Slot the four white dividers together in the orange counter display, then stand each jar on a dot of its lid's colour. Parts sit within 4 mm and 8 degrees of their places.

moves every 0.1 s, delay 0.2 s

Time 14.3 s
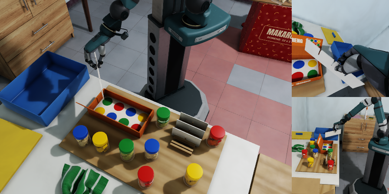C552 R450670423500598479406492467000t515541625i521556625m504554626e533565484

R499500501500500500500 B485500523
R500500501 B477499538
B470498552
B464497563
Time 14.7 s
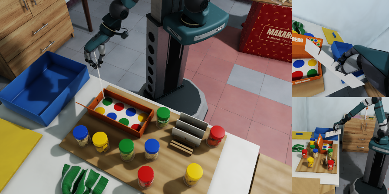C552 R450670424500598479407492464000t515541625i521556625m504554626e532565487

R500499499 B459496570
B454496576
R500500500 B450495578
B448494582
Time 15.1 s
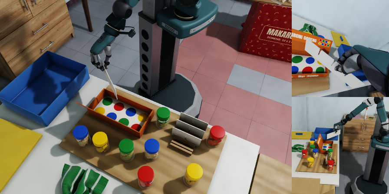C552 R457670421503598479413492451000t515541625i521556625m504554626e528565496

B446494583
B446494580
B447494577
B449494572
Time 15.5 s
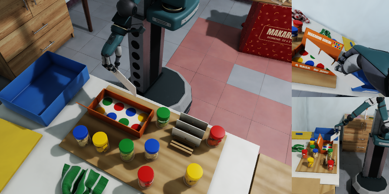C552 R470670419509598480429492430000t515541625i521556625m504554626e519565509

B452495566
B457496558
B463496551
B469497543
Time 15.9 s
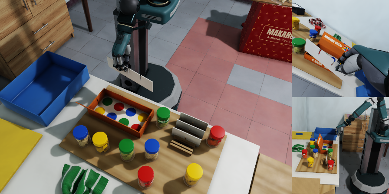C552 R480670420513598483447492415000t515541625i521556625m504554626e508565519

R500500500 B475497532
B482498521
B490498511
R501500499 B496498507
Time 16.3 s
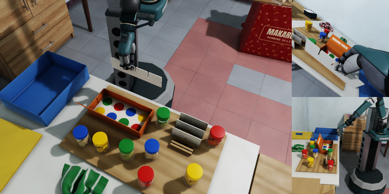C552 R485670422515598485459492409000t515541625i521556625m504554626e499565524

B496498517
B492498534
B488497543
B489498536
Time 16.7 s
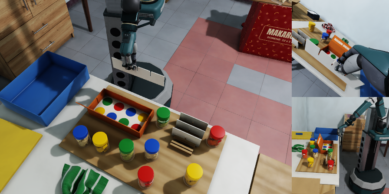C552 R487670422516598485461492408000t515541625i521556625m504554626e497565525

B493498518
hold
hold
hold
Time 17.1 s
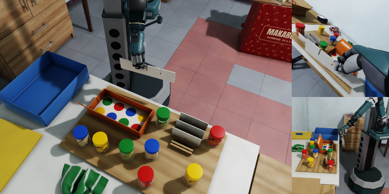C552 R496670423517598487471492405000t515541625i521556625m504554626e496565527

hold
hold
hold
hold
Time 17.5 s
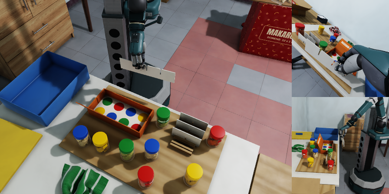C552 R496670423517598487471492405000t515541625i521556625m504554626e496565527

hold
hold
R494503493500501500500 B500500500
R486507484500502501500
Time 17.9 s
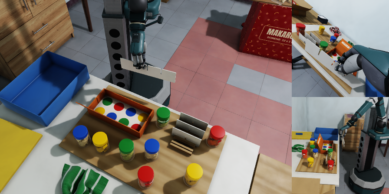C552 R497670423517598487471492405000t515541625i521556625m504554626e497565527

R478511474500503501500
R471514467500504501500
R467516463500504502500
R466516462499503502500
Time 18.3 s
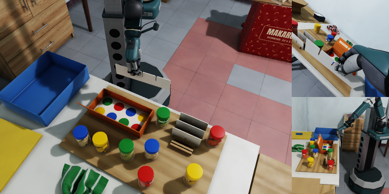C552 R490674415516598487468492406000t515541625i521556625m504554626e495568520

R466515463499503502500
R469514466499503502500
R475511473
R482508482499502501500
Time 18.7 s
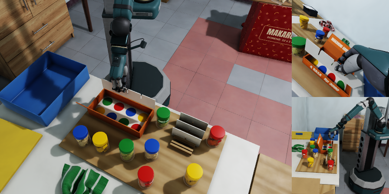C552 R475680399513598486463492407000t515541625i521556625m504554626e489578506

R490505491
R497505497
R500504500
hold
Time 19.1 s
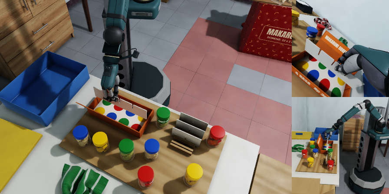C552 R469684392511598486462491408000t515541625i521556625m504554626e486585499

R500501500
R500501500
hold
hold
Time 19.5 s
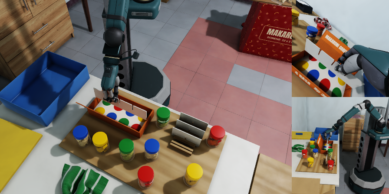C552 R469685392511598485462491408000t515541625i521556625m504554626e486586498

hold
R500501501
R500502501
R500502501
R501502500
R501502500
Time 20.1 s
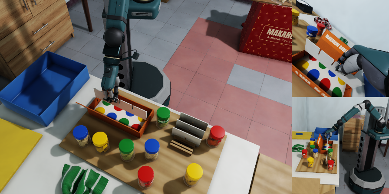C552 R469685392511598485462490408000t515541625i521556625m504554626e486586498

R500502500
R499501499
R498501498
R499501500
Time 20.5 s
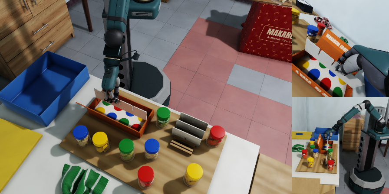C552 R469687392511598485462491408000t515541625i521556625m504554626e486587498

R501500502
R502500503
R502501503
R501501500
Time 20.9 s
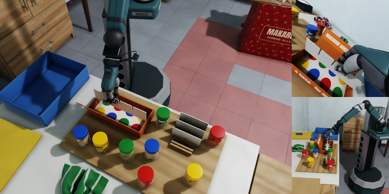C552 R469687392511598485462491408000t515541625i521556625m504554626e485587497

R500501498
R499502497
R499501496
R500501499
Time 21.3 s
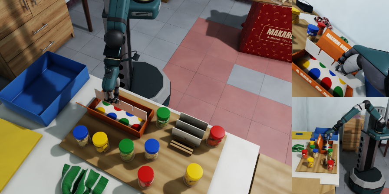C552 R469687392511598485462491408000t515541625i521556625m504554626e486587497

R501501503
R502500504
R502500503
R500501500
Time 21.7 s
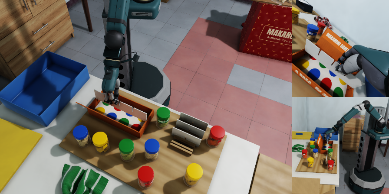C552 R469688392511598485462491408000t515541625i521556625m504554626e485587497

R498502498
R498503499
R500502500
hold
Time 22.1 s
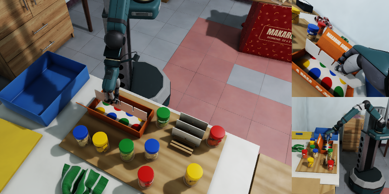C552 R469688392511598485462490408000t515540625i521556625m504554626e485587497

hold
hold
R500507500
R499515499501500500500
R499517499
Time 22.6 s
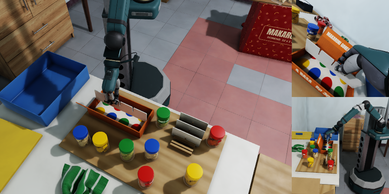C552 R469689392511598485462490408000t515540625i521556625m504554626e485588497

R499514500501500500500
R500511501
R500509500
hold
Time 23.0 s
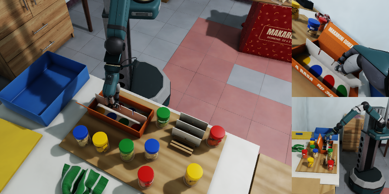C552 R469696392511598487462492408000t515540625i521556625m504554626e485591494

hold
hold
hold
Rt500502499i500499499m500499499
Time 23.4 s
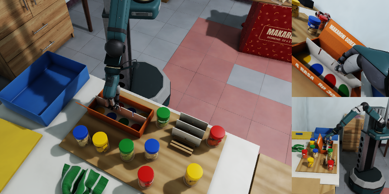C552 R469698392511598487462492408000t515541625i521556625m504554626e484592493

R500499500t500499500i500499500m500499500
R500498500t500498500i500502500m500502500
R500497500t500496500i500505500m500505500
R500490500t500493500i500508500m500508500
R501480500i500505501
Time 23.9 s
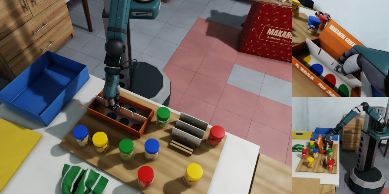C552 R469697392511598487462492408002t515539625i521556625m504554626e485592493

R504470499i500501501
R509466496499500499500t500499500m501501500
R521471490497501496500
R533480484496501494500
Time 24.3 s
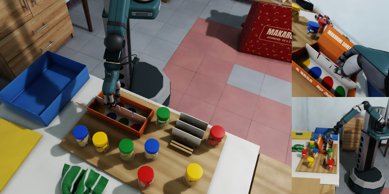C552 R470689392512598487462492408015t515532625i521563626m503562626e485588496

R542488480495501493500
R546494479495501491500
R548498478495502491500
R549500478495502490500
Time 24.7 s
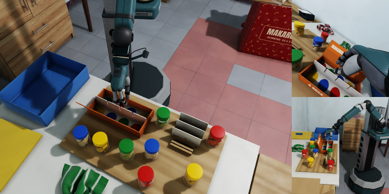C552 R480680386518597482460490409015t515532625i521561626m504562626e491586497

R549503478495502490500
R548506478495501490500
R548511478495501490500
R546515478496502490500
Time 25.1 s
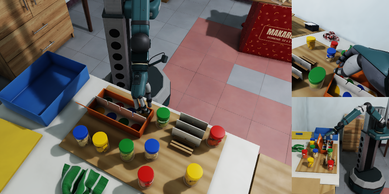C552 R504679375532591473456490411015t515532625i521561626m504562626e498592492

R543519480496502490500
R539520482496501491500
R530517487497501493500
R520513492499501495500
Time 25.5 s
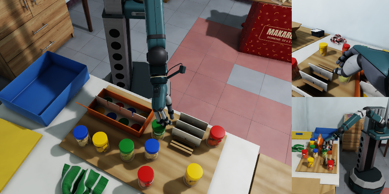C552 R522684366543584468453491412015t515532625i521561626m504562626e505603485

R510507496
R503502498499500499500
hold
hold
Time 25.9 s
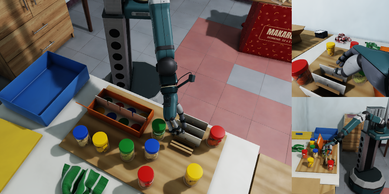C552 R534691360551579465451493413015t515532625i521561626m504562626e509611481

R500507501
R500514501
R500516500
R500515500t500506500i500493500m500494500
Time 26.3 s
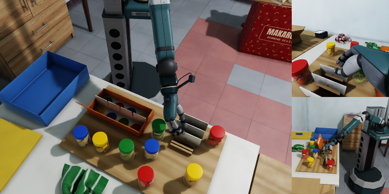C552 R534692360551579465451493413015t515532625i521561626m504562626e509612481

R500510500
R500505500t500506499i500493499m500494499
Rt500506499i500494499m500494499
Rt500505500m500495500
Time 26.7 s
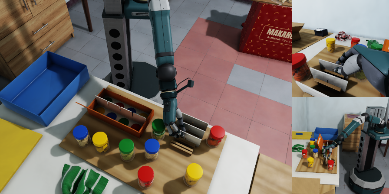C552 R534698360551579465451493413006t515536625i521557626m504558626e509615480

Rt500500499i500499500m500501500
Rt501505498i499496498m500500499
R500501500t501509496i499494497m500499498
Rt501511496i499493497m500497498
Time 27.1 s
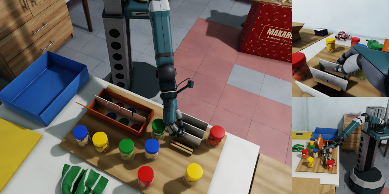C552 R534699360551578464451493413000t515538625i522553626m504554626e509616480

R500499500m500498499
R500490500
R500480501t501509497
R499468501
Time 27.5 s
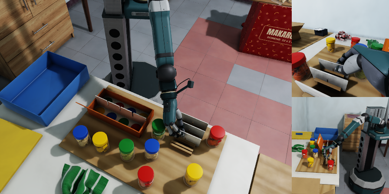C552 R534699360551579465451493413000t515540624i521553625m504554624e509616480

R497459501
R492454505500501500500
R484453509500502500500
R474461516500504500500
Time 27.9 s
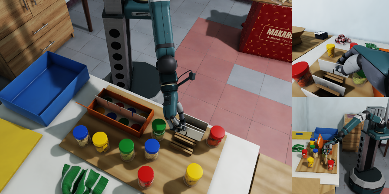C552 R534686361551579464451492413000t515540624i521553625m504554625e509608483

R465472521500505500500
R459484524500506500500
R456493525501507500500
R455499526501507500500
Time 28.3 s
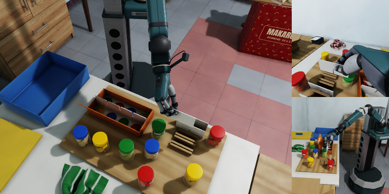C552 R523669367549578461446492416000t515540624i521553625m504554625e504593491

R454502526500507500500
R454503526500507500500
R454505526501507500500
R454507526501508500500
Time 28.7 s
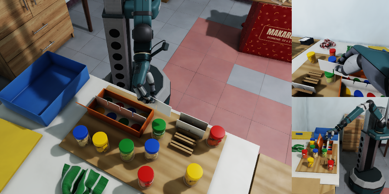C552 R503668378545578456437492422000t515540624i521553625m504554625e497583500

R454507526500508500500
R456508525500508500500
R460509523501507500500
R468507518501506501500
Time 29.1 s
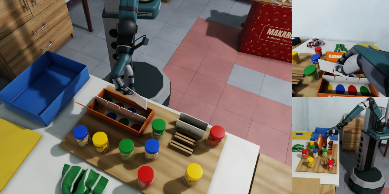C552 R483670390539578451428493430000t515540624i521553625m504554625e491578506

R477505512500504501500
R488503506
R496501502
hold
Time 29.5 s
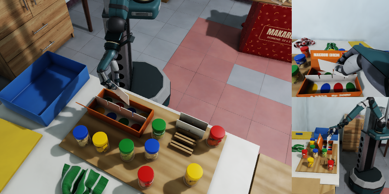C552 R470673397535578448423493437000t515540624i521553625m504554625e486577508

hold
R493497496500501500500
R486494491500502500500
R479492487500503500500
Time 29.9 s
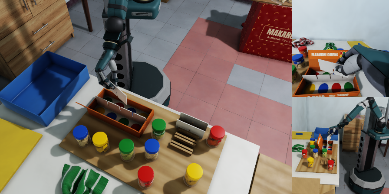C552 R468673398534578448422492437000t515540624i521553625m504554625e486577509

R475490484500504500500
R478491486500503500500
R484494490500502500500
R491497495
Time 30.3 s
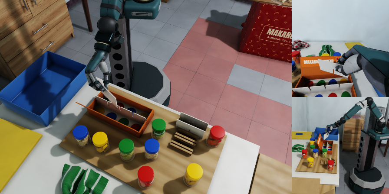C552 R459670392532578447420493441000t515540624i521553625m504554625e483579507

R497499499
hold
hold
hold
B503500498
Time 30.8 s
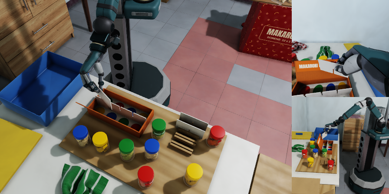C552 R456668390531578446419493442000t515540624i521553625m504554625e482580506

B507500495
B512500492
Rt500509497m500497498 B517500488
B522500485
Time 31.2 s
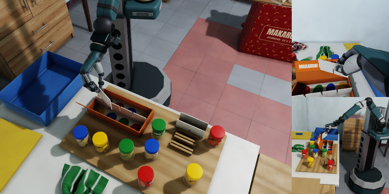C552 R456668390531578446418493443000t515540624i521553625m504554625e483580506

B527500481
B532499478
R500500500 B536499475
B540499474
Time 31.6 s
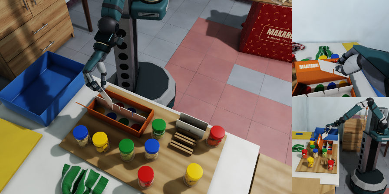C552 R458669391528578444415493447000t515540624i521553625m504554624e490580505

B544499471
B548499467
R499499500 B552498464
B556498461
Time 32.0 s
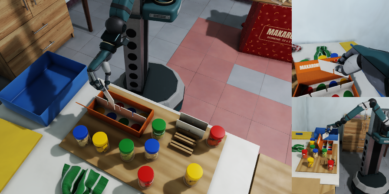C552 R461669392523578442411493455000t515540624i521553625m504554624e502580502

R500500501 B559498460
R501500500500500500500 B562498459
B564497456
B566497454
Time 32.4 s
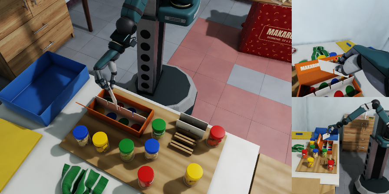C552 R466668393516578440406492466000t515540624i521553625m504554624e520580498

B568497455
B570497454
B572497452
B573496451
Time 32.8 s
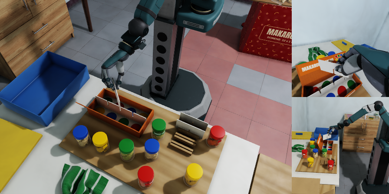C552 R471668393508578438403493478000t515540624i521553625m504554624e540580489

B573496450
B573496451
B573496452
B573496451
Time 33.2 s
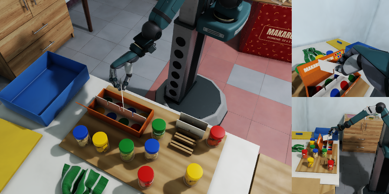C552 R478668392497578438400493495000t515540624i521553625m504554624e560580476

B572496453
B571497453
B569497454
Ri500492497m500498499 B568497454
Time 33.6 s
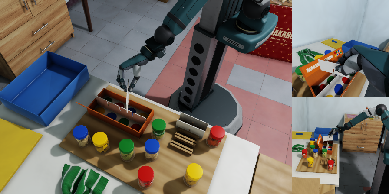C552 R484668390488578439401493510000t515540624i521553625m504554624e578580461

B566497455
B563497457
B560497459
B557497462
